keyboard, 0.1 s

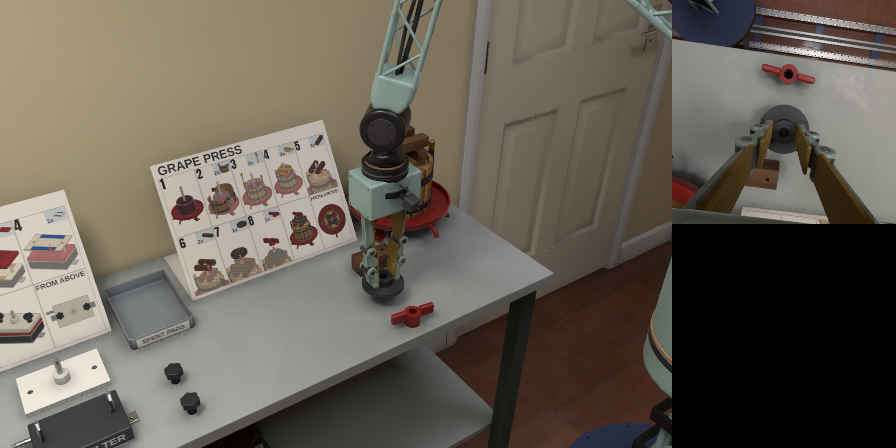R 80 849 1112, 0 100 0, -86 0 -52, 39. Base. Camera 1680, -1 55 84, 100 2 0

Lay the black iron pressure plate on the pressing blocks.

> d3 r16 w15 x10
